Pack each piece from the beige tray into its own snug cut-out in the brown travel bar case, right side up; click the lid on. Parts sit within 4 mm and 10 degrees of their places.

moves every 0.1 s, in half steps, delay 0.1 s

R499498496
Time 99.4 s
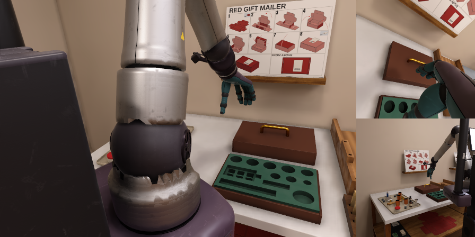C523 R542570437500600500573500568096t515488623i521606624m504606625r487607622l472604602e495460356

Rm500498500
Ri498500500m500481499r500489501l500498501
Ri496500500m500456485r500458494l502476507
Ri495500500m502445462r502437467l506446496
Rm502460457r503450448l507440468
Ri498500500m502483470l505463455
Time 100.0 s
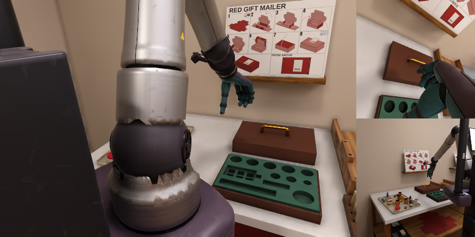C523 R542570437500600500573500568075t515488623i517605624m505552599r489549602l476561605e495460356

Rl501489465
Rm500499494l500500486
Rm500500495r500501495l500501494
B500503505
Rr500500498 B499509517
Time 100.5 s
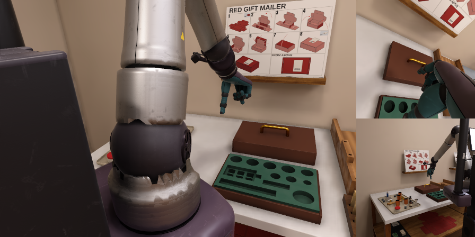C523 R542570437500600500573500568071t515488623i515605624m506543575r490540568l478539561e495460356

Rr500500499 B497518535
B495527551
B494534563
B493538569
B493538572
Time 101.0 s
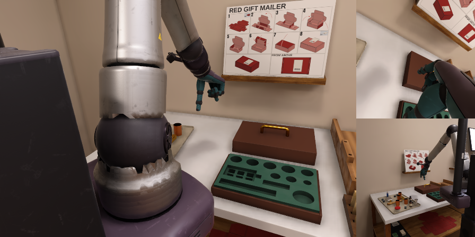C523 R512570453500600500561500579072t515488623i515606624m506543574r490540566l479539560e476460367

B493536569
B494531560
B496525547
B498517531
B499507514
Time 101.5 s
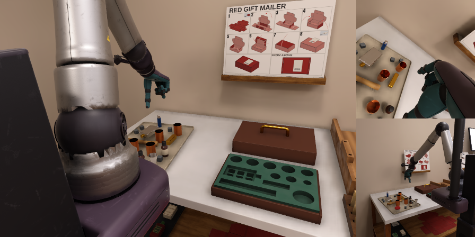C523 R468570467500600500543500590072t515488623i515606624m506543574r490540566l479539560e454460374

hold
hold
hold
hold
hold
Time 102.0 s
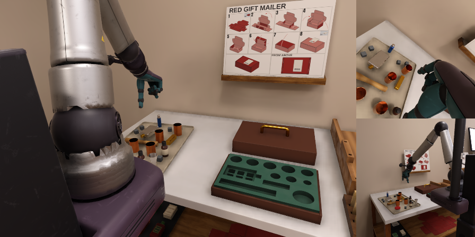C523 R466570467500600500542500591072t515488623i515606624m506543574r490540566l479539560e453460374

R502498498
hold
hold
hold
R502484498t500511501i500489501
R503468504
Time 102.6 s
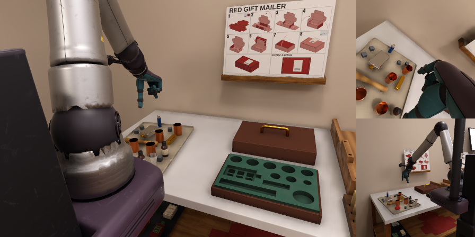C523 R466570467500600500542500591071t515488623i515605624m506543574r490540566l479539560e453460374

R504456522t500514501i500486501
R507454543t500512500i500487500
R511458575t500513500i500488500
R516466597t500505500i500495500
R517476603t501518499i501483499m500500498r500500498l500500498
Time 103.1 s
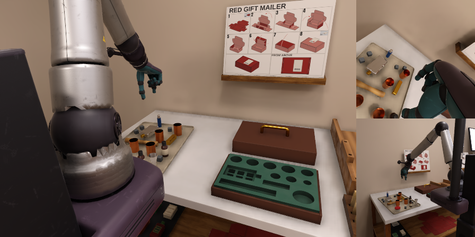C523 R467562475500600500542500591038t515509624i515583625m506543574r490540566l479539560e456461377

R515484593t500503500i500495500m501500500r500500499l501500500
R510492569t501518497i501483497m500500498r500501498l500500498
R507498545t499494500i499508500m500500501r500500501l500500501
R505502524
hold
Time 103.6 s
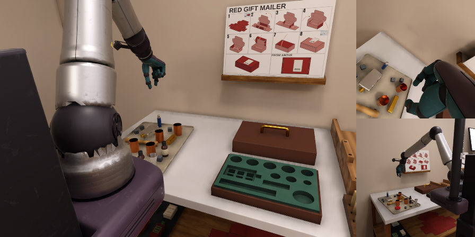C523 R469560491500600499542501591024t515519624i516574625m506543573r490540565l479539559e459466387

R502500502
hold
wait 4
R503496493
hold
hold
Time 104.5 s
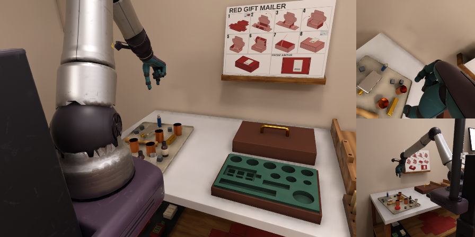C523 R470560492500600500542500591034t515512624i515581625m506543574r490540566l478539560e459466388

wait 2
R502500498
R502508498e502510502
R502520498e502524502
R502536498e502540500
R502550498e500552500
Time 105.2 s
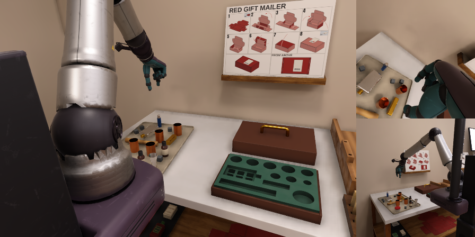C523 R470563492500600500542500591034t515512624i515581625m506543574r490540566l478539560e459469388

R501562496e500558502
R499566496e499560504
R499564496e499558504
R500558498e498556502
R502556498e500556502
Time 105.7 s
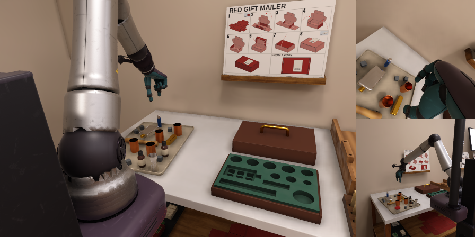C523 R469576492500600500542500591034t515512624i515581625m506543574r490540566l478539560e459480388

R502552498e500556500
R502554498e500556500
R502554498e500556500
R502552498e500556500
R501554496e500556500
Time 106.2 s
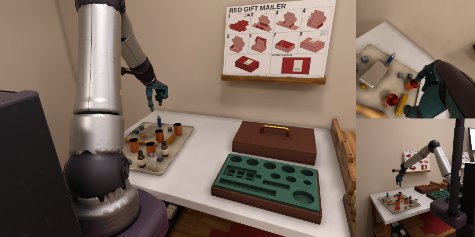C523 R470587492500600500542500591034t515512624i515581625m506543574r490540566l478539560e459491388

R501554496e500556500
R501554496e500556500
R500554498e500556500
R500552498e500556500
R500552498e500556500
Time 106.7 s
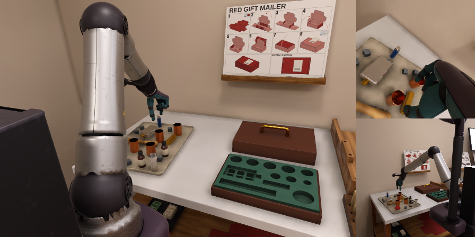C523 R469598492500600500542500591034t515512624i515581625m506543574r490540566l478539560e459503388

R502554498e500556500
R502550498e502556500
R502542498e503554495
R502528498e503540495
R502514498e501524496
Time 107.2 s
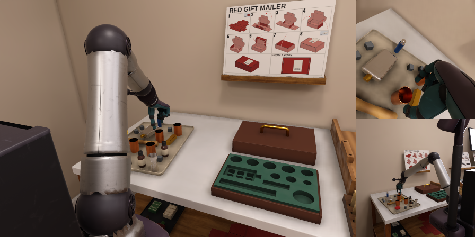C523 R469608492500600500542500591034t515512624i515581625m506543574r490540566l478539560e459513388

hold
hold
hold
R500510498
R500520498
R500532498500500502500
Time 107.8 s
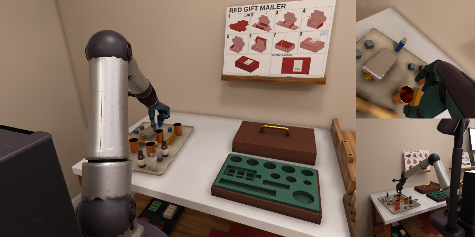C523 R469609492500600500542500591034t515512624i515581625m506543574r490540566l478539560e459515388

R500536498
R502536498
R500530498t500506500i500495500
R502520498
R502514498t500506500i500495500
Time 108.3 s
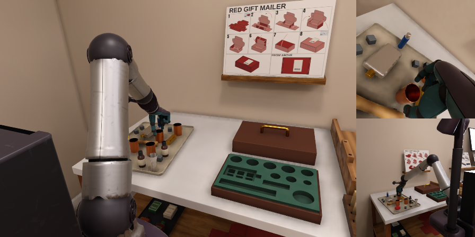C523 R469616492499600500542500591030t515515624i515578625m506543574r490540566l478539560e458516391

R502508498t500504500i500496500
Rt500504500i500496500
Ri500496500
Rt500504500i500496500
Rt500504500i500496500
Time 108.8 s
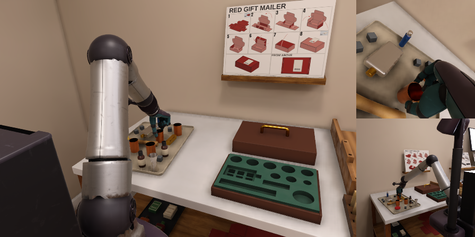C523 R469617492499600500542500591021t515521624i515572625m506543574r490540566l478539560e458517391

Rt500502500i500498500
Rt501506499i501494499m500500499r500500499l500500499
Rt501510498i501490498m500500497r500500497l501500497
R502492498t501511498i501489498
R500478498t501512498i501488498m500500497r500500497l501501497
R503456495m500500497r500500497l501500497
R511430492m500500497r500500497l500500498
R528416478m500500497r500500497l500500498
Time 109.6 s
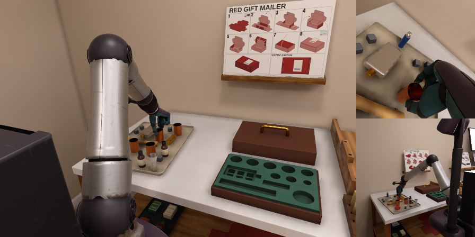C523 R469614492499600500542500591019t515523625i515571625m506544569r490540561l479539555e459515389

R551412461
R578424443m500500497r500501497l500501498
R598442429
R610460420m500500497l500501498
R615476415m500501498r499501499
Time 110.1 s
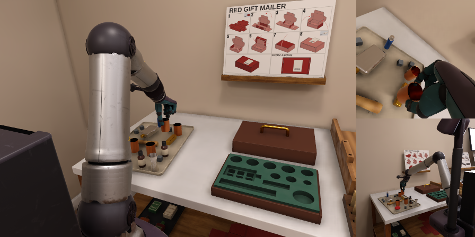C523 R482599483499600500542500591019t515523625i515571625m506544565r491541557l479540552e465509375

R619486412500502500500
R621492412
R620494410m500501499r500502499l500501499
R620494410
R621494412
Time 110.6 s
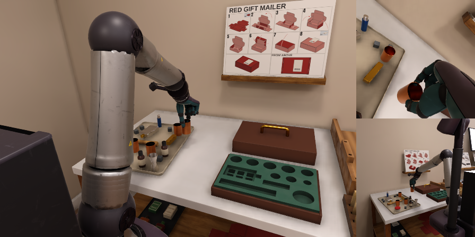C523 R506597466499600500543500590020t515523625i515571625m506545563r490542556l478542551e471506364

R621494412
R621494412
R621496412
R621496412
R621496412
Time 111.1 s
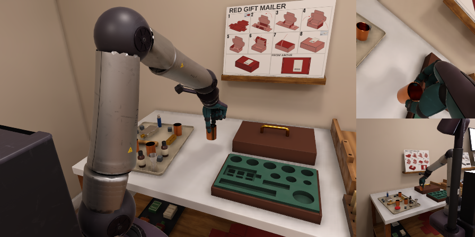C523 R530596449499600500543500590020t515523625i515571625m506545563r490543556l478542551e477506356

R621496412
R620496410
R618500410500502500500
R619504412e557518472
R612514418
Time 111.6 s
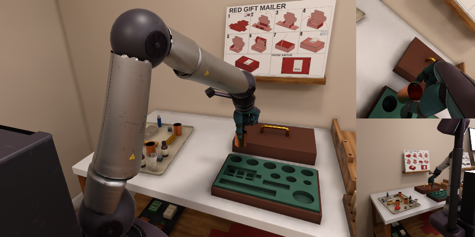C523 R554596432499600500544500590020t515523625i515571625m506545563r490543556l478542551e486508352

R599526426
R576538441
R549548461
R526546478
R510534490
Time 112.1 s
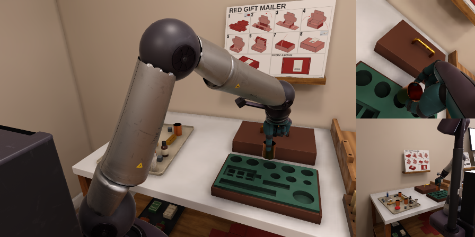C523 R571602420499600500544500590020t515523625i515571625m506545563r490543556l478542551e497512348

R501520496
R500508498502500498500
hold
hold
Rt500511497
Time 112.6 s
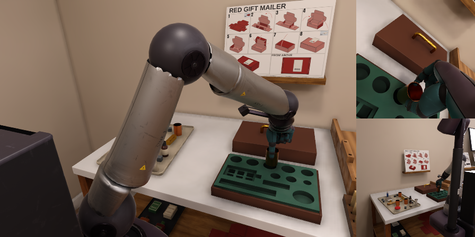C523 R572606419500600501544500590020t515523625i515571625m506545563r490543556l478542551e499513348

hold
hold
hold
R496498499
hold
hold
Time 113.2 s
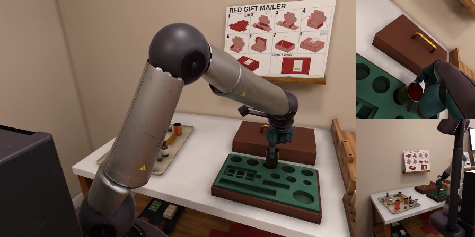C523 R572606419500600501544500590020t514523624i515571625m506545563r490543556l478542551e499513348

hold
hold
R496502501
R494506501
R494510501
R494512501
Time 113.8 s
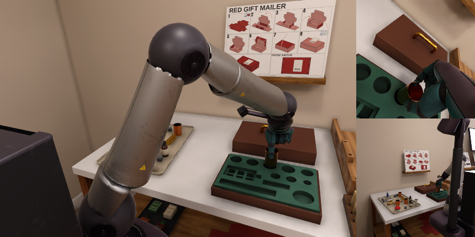C523 R571607419500600501544500590020t514523624i515571625m506545563r490543556l478542551e499513348

R496512499
R496512499
R498510498
hold
hold
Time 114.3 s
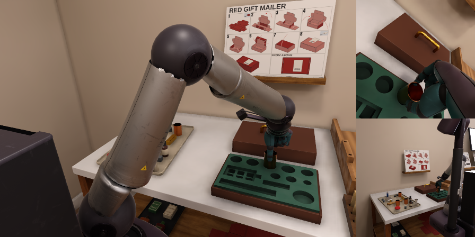C523 R571609420500600501544500590020t514523624i515571625m506545563r490543556l478542551e500514348

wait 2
R498506498
R498516498
R498526498
R500530498
R500526498
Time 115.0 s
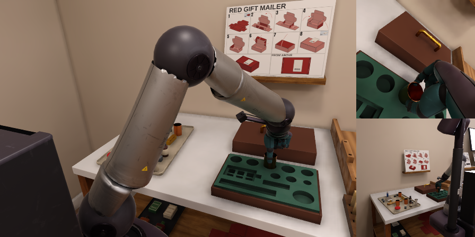C523 R571612420500600501544500590020t514523624i515571625m506545563r490543556l478542551e502515348

R500520498
R498512498
R498506498t501508499i501491498
Rt500503500i500497500
Rt500499500i500501500
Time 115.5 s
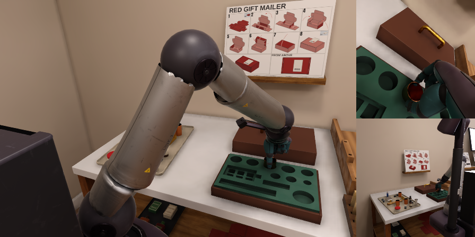C523 R571616419500600501544500590020t514522624i515571625m506545563r490543556l478542551e503516348

Rt500497500i500503500
Rt500495500i500505500
Rt500492500i500508500m500499505r500498503l500498504
Rt501495500i500506500m500498507r500498506l500499503
Ri500503500m500498507r500499504l501498505
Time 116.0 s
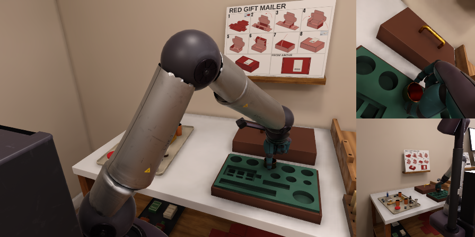C523 R571616419500600501544500590031t514515624i515578626m506544565r490542558l478541553e503516348

Rm500500506r500500502
Rm500500505r500500502l500500502
Rl500500502
R500490498r500500502
R500480498r500500502l500500502
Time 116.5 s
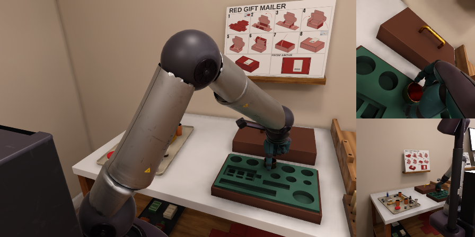C523 R571616419500600501544500590032t515514624i515580626m506543574r490541563l478540557e503516348

R496458501r500500502
R493434506r500500502l501500502
R481416518t500511500i500489500r500499502
R465410536t500505500i500495500r500499501
R441418559t500503500i500496500
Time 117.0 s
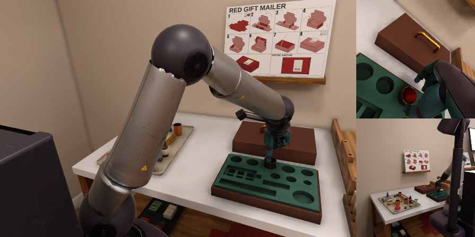C523 R570606421500600501544499590024t515519624i515574626m506543574r490540566l479539560e496512349

R423434581t500503500i500496500
R409454594
R403472602t500504500
R401482604t500503499i500495499
R399490607t500502500i500499500
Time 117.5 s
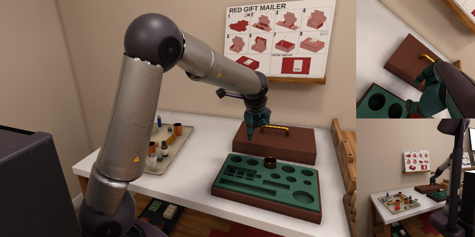C523 R554595438500600500544500590018t515524624i515570626m506543574r490540566l479539560e486508355

R399492607500500500500
R399494607i500501500
R399494607
R401494606
R401496604
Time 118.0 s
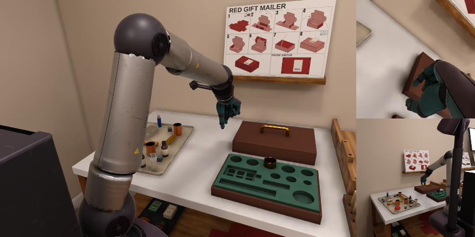C523 R534594460500600500544500590016t515525624i515569625m506543574r490540566l479539560e480509365

R401496606
R399496605
R399494607
R399494605
R401494606
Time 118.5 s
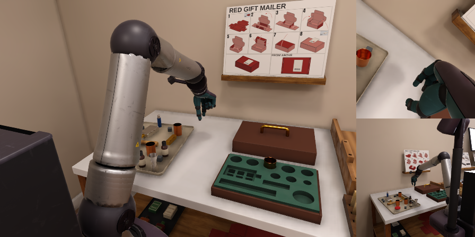C523 R514593481500600500544500590016t515525624i515569625m506543574r490540566l479539560e475512378

R401496604
R401496606
R401496604
R401496604
R401496604
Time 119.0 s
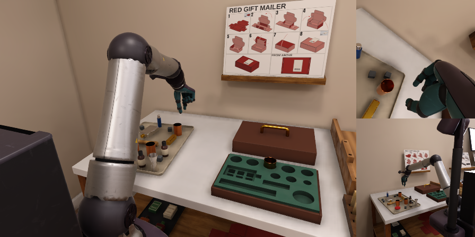C523 R495592503500600500544500590016t515525624i515569625m506543574r490540566l479539560e468519394

R401498606
R401504604
R403512602
R411524592
R426538579
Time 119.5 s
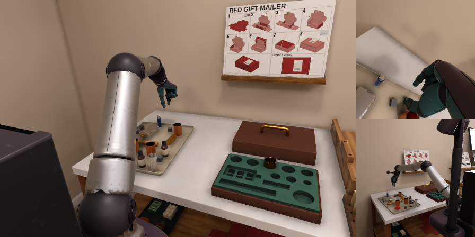C523 R475593524500600500544500590016t515525624i515569625m506543574r490540566l479539560e460535411

R448550556
R470552531
R486546513
R495532503
R498520498
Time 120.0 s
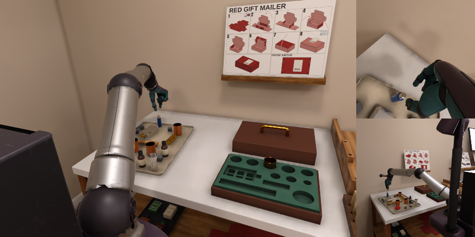C523 R466603534500600500544500590016t515525624i515569625m506543574r490540566l479539560e456545418

hold
hold
R502498498
hold
hold
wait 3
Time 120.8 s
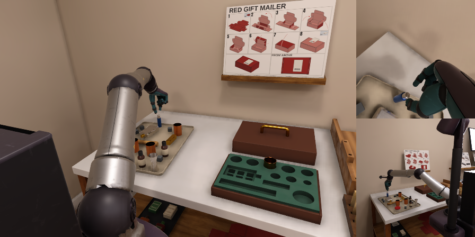C523 R466605534500600500544500590016t515525624i515569625m506543574r490540566l479539560e456546419

R503498495
hold
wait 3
R502506498
R501516496
R501528496
